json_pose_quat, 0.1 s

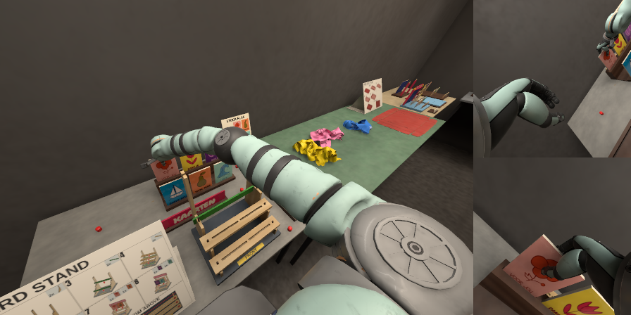R 709 -67 186, 18 0 -98, 98 1 18, 4, tips 13 31 105, 20 47 106, 5 47 106. L 450 324 439, 26 -5 -96, -93 25 -26, 18, tips 13 -24 105, 20 -54 105, 6 -54 105. Base. Head -33 38. Camera 90 -45 670, 63 -43 -64, -54 -84 3
{"right": {"position": [0.709, -0.067, 0.186], "rotation": [0.064, 0.701, 0.708, 0.062], "gripper": 0.004, "thumb": [0.013, 0.031, 0.105], "index": [0.020, 0.047, 0.106], "middle": [0.005, 0.047, 0.106]}, "left": {"position": [0.450, 0.324, 0.439], "rotation": [0.089, -0.604, 0.786, -0.100], "gripper": 0.018, "thumb": [0.013, -0.024, 0.105], "index": [0.020, -0.054, 0.105], "middle": [0.006, -0.054, 0.105]}, "base": [0.000, 0.000, 0.000], "head": [-0.575, 0.659]}

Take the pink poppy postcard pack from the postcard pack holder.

{"right": {"gripper": 0.000, "thumb": [0.013, 0.034, 0.105], "index": [0.020, 0.042, 0.105], "middle": [0.005, 0.046, 0.105]}, "left": {"rotation": [0.089, -0.604, 0.785, -0.100], "middle": [0.006, -0.055, 0.105]}, "head": [-0.573, 0.660]}
